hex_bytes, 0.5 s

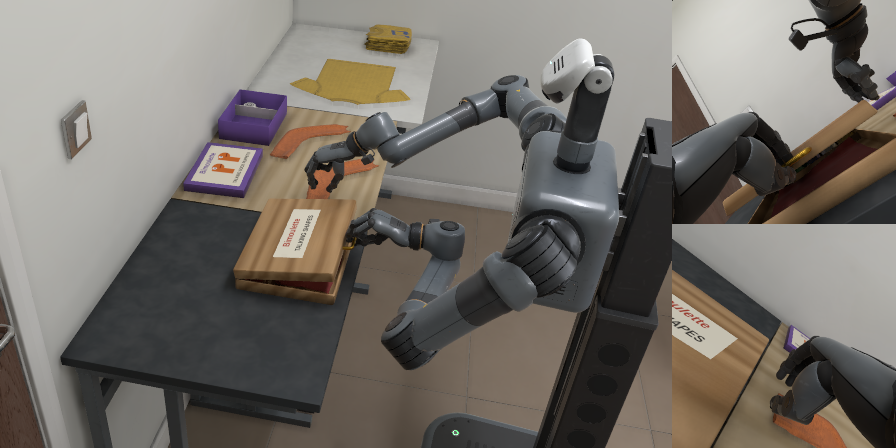R 16 1014 1594, -16 99 1, -96 -16 23, 24, tips 17 27 123, 25 67 125, 6 67 125, -13 40 67. L 95 1014 1373, -75 65 14, 64 76 -12, 3, tips 17 -33 123, 24 -53 124, 6 -52 125, -13 -41 64. Base. Camera 1102, 3 58 81, 100 -5 0

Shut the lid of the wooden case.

800800800800800800BF880080080080080080080080080080080080080A99E91091C7FA800FFF8037FA8008008008008008107EA8007FF7F1800800800
